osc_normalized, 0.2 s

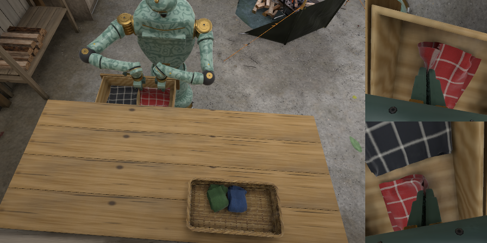R 391 -135 749, -7 0 -100, -100 -1 7, 3. L 390 19 750, -7 0 -100, 100 0 -7, 3. Base. Camera 1256 191 1900, -48 -2 -88, -6 100 1

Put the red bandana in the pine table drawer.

[-0.084, 0.000, -0.119, 0.001, 0.062, 0.000, 1.00, -0.079, 0.002, -0.113, 0.011, 0.055, -0.003, 0.96, 0.000, 0.000, 0.000]
